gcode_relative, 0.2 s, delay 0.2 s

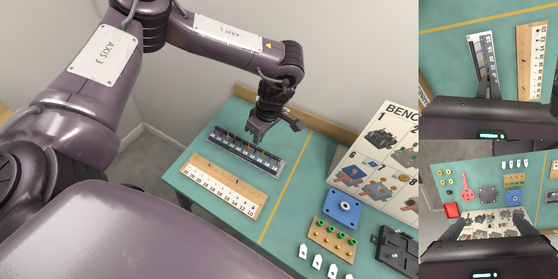R 482 -353 322, 0 0 -100, 0 100 0, 110. L 513 126 116, 0 0 -100, -97 24 0, 6. Base. Head 35 54. Camera 116 40 642, 47 33 -81, 57 -82 0

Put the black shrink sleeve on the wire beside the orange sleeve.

T1 G91 G1 X0.3 Y0.0 Z-0.1
T2 G91 G1 X-0.6 Y0.3 Z-1.7 A0.0 B0.0 C0.0 S6.4
